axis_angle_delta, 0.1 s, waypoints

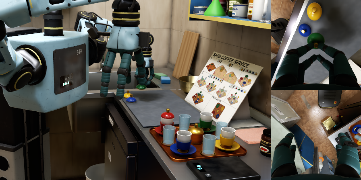R 423 -265 334, 0 0 -100, 0 100 0, 112, tips 19 -66 131, 19 66 131, -19 66 131, -19 -66 131. L 158 618 113, 0 1 -100, 36 93 0, 7, tips 19 12 131, 19 -11 131, -19 -3 131, -19 8 131. Base. Camera 709 -939 526, -35 90 -27, 93 37 3

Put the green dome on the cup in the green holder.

right position: 0.0 0.0 0.0; rotation: 0.88 -0.47 0.00 0.1; thumb: 0.0 0.0 0.0; index: 0.0 0.0 0.0; middle: 0.0 0.0 0.0; ring: 0.0 0.0 0.0
left position: 5.9 -4.2 0.4; rotation: -0.74 -0.67 -0.05 0.6; gripper: 0.0; thumb: 0.0 -0.7 -0.3; index: 0.0 1.2 -0.5; middle: 0.0 1.2 -0.6; ring: 0.0 -1.2 -0.5
base: 0.0 0.0 0.0
